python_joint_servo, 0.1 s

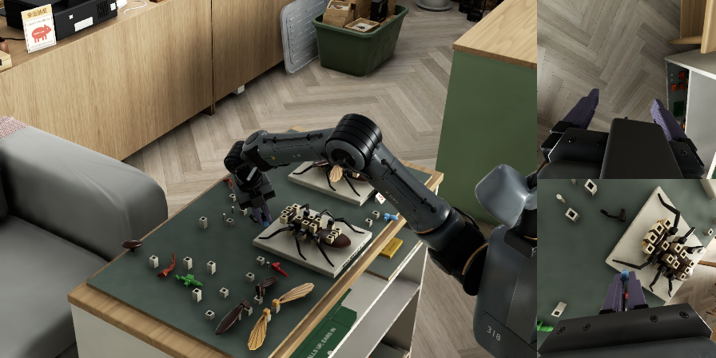R joints 146 25 115 88 9 63 48, 235 -724 958, -32 0 -95, -90 30 30, 11. L joints 22 -10 -37 90 13 -115 26, 462 -37 707, 0 0 -100, 0 -100 0, 94. Torso joints 249. Base. Camera 1135 634 2110, -47 -70 -54, -84 55 2
right.servo_j([2.541, 0.441, 2.016, 1.529, 0.157, 1.097, 0.844])
right.gripper.move(0.011)
left.servo_j([0.389, -0.182, -0.642, 1.573, 0.229, -2.001, 0.450])
left.gripper.move(0.094)
torso.move(0.249)
base.move(0.000, 0.000, 0.000)

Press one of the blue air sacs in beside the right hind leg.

right.servo_j([2.641, 0.487, 1.904, 1.525, 0.281, 1.265, 0.656])
right.gripper.move(0.000)
left.servo_j([0.390, -0.181, -0.643, 1.573, 0.228, -2.001, 0.450])
